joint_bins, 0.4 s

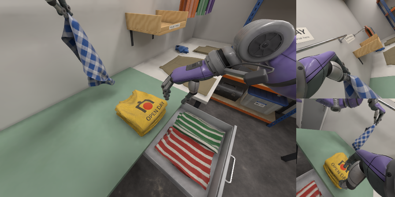R joints 106 59 -59 124 98 -67 -6, 429 -96 1008, 3 8 -100, 34 94 8, 41, tips 15 19 124, 21 75 125, 4 75 125, -13 76 121. L joints 119 57 -48 98 61 -69 28, 633 277 1221, 52 -7 -85, -84 11 -53, 0, tips 14 -40 126, 22 -49 125, 4 -48 126, -13 -47 122. Torso joints 368. Base. Head 0 45. Camera 186 0 1250, 71 0 -71, 0 -100 0

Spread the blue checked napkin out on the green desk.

127 133 129 131 128 129 129 109 128 128 128 128 128 128 128 128 128 128 128 128 127 132 129 134 128 126 132 0 128 128 128 128 128 128 128 128 128 128 128 128 128 128 128 128 128 128
